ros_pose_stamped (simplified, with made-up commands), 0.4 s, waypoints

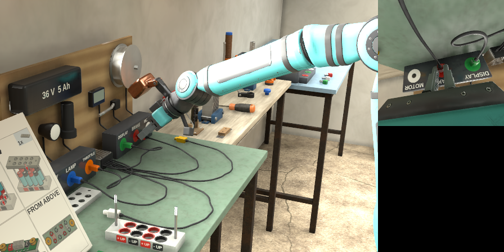R 801 -226 46, 69 -6 -72, 8 100 0, 13. Camera 242 1153 587, 28 -90 -33, -95 -30 3
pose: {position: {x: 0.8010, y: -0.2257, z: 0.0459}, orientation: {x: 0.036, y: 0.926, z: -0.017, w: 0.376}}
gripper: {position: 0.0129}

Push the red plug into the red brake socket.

pose: {position: {x: 0.8100, y: -0.2270, z: 0.0459}, orientation: {x: 0.038, y: 0.924, z: -0.012, w: 0.380}}
gripper: {position: 0.0000}
